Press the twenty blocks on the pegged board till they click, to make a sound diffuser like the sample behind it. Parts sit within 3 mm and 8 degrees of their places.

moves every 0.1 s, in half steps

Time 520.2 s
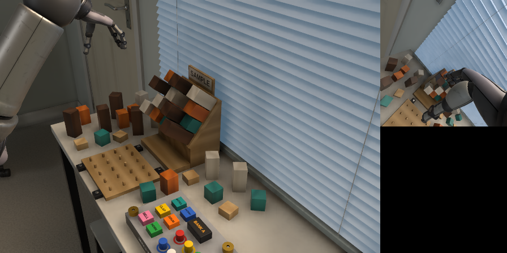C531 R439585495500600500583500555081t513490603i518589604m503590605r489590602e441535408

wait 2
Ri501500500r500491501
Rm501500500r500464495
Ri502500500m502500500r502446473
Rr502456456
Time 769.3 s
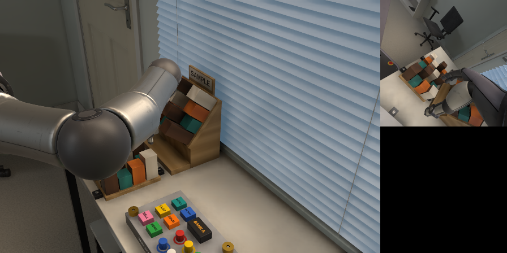C531 R470618437500600500446500584070t512498605i520581606m505581605r492534555e468567347

hold
hold
hold
hold
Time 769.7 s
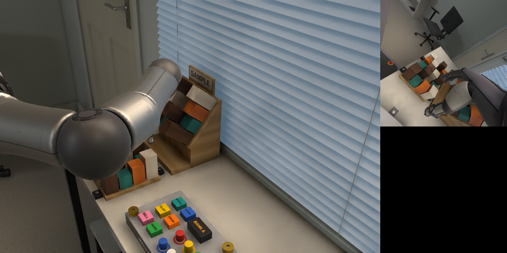C531 R470618437500600500446500584070t512498605i520581606m505581605r492534555e468567347

done
